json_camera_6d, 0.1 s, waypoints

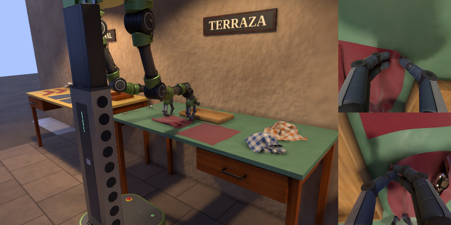R 163 35 1814, 4 96 26, -73 20 -65, 0, tips 0 -3 145, 12 5 147, -12 1 146. L -2 17 1991, 4 96 26, 69 -22 69, 20, tips 0 19 146, 12 -19 146, -12 -17 146. Base. Camera 1355, -4 -96 -26
{"right": {"position": [0.163, 0.035, 1.814], "rotation": [0.678, 0.168, -0.715, -0.734, 0.205, -0.648], "gripper": 0.000, "thumb": [0.000, -0.003, 0.145], "index": [0.012, 0.005, 0.147], "middle": [-0.012, 0.001, 0.146]}, "left": {"position": [-0.002, 0.017, 1.991], "rotation": [-0.726, -0.149, 0.671, 0.686, -0.220, 0.693], "gripper": 0.020, "thumb": [0.000, 0.019, 0.146], "index": [0.012, -0.019, 0.146], "middle": [-0.012, -0.017, 0.146]}, "base": [0.000, 0.000, 0.000]}

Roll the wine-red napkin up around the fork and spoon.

{"right": {"position": [0.162, 0.036, 1.814], "rotation": [0.678, 0.168, -0.716, -0.734, 0.204, -0.648], "gripper": 0.000, "thumb": [0.000, 0.016, 0.134], "index": [0.012, -0.010, 0.139], "middle": [-0.012, -0.013, 0.138]}, "left": {"position": [-0.007, 0.020, 1.986], "rotation": [-0.726, -0.150, 0.671, 0.686, -0.216, 0.694], "gripper": 0.007, "thumb": [0.000, 0.011, 0.146], "index": [0.012, -0.013, 0.146], "middle": [-0.012, -0.011, 0.146]}, "base": [0.000, -0.001, 0.000]}
